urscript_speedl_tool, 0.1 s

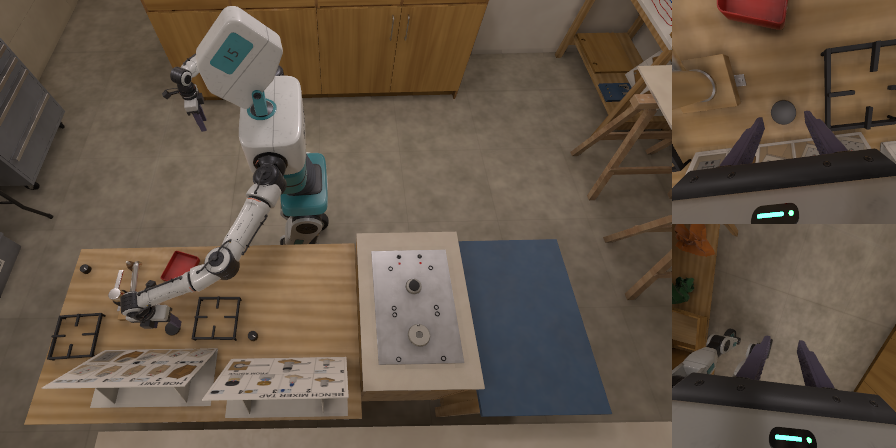R -613 1280 1193, 1 100 0, -17 0 98, 50. L -640 1390 331, 0 100 0, 100 0 2, 75. Base. Camera 2258, -1 88 47, 100 2 0

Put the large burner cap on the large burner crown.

speedl(in_tool([0.000, 0.000, 0.000, 0.00, 0.00, 0.00]), a=5) # right
rq_move(154) # right
speedl(in_tool([-0.009, 0.000, 0.081, 0.00, 0.00, 0.00]), a=5) # left
rq_move(105) # left
set_base([0.000, 0.000, 0.00])
